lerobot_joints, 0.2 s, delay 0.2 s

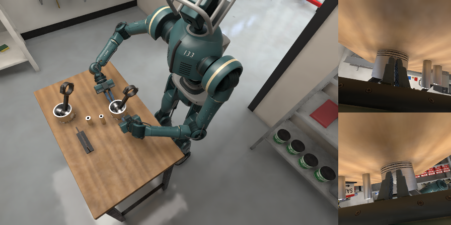R joints 31 56 -52 90 -65 60 95, 422 -195 900, 1 79 -61, -100 1 0, 9. L joints 19 8 -30 91 -118 75 119, 423 -47 899, -1 -79 -61, 100 -1 0, 4. Torso joints 488. Base. Camera 617 522 1876, -37 -40 -84, -80 59 7
{"right_j1.pos": 31.0, "right_j2.pos": 55.9, "right_j3.pos": -52.1, "right_j4.pos": 90.0, "right_j5.pos": -65.1, "right_j6.pos": 59.6, "right_j7.pos": 95.4, "right_grip.pos": 8, "left_j1.pos": 19.1, "left_j2.pos": 8.4, "left_j3.pos": -30.1, "left_j4.pos": 90.6, "left_j5.pos": -118.0, "left_j6.pos": 75.4, "left_j7.pos": 119.4, "left_grip.pos": 4, "t1.pos": 488.2, "forward.pos": 0.0, "left.pos": 0.0, "turn_left.pos": 0.0}

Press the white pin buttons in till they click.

{"right_j1.pos": 31.7, "right_j2.pos": 60.6, "right_j3.pos": -49.9, "right_j4.pos": 91.7, "right_j5.pos": -61.6, "right_j6.pos": 62.9, "right_j7.pos": 95.0, "right_grip.pos": 38, "left_j1.pos": 19.6, "left_j2.pos": 12.0, "left_j3.pos": -27.5, "left_j4.pos": 96.3, "left_j5.pos": -114.9, "left_j6.pos": 79.8, "left_j7.pos": 122.7, "left_grip.pos": 38, "t1.pos": 488.3, "forward.pos": 0.0, "left.pos": 0.0, "turn_left.pos": 0.0}
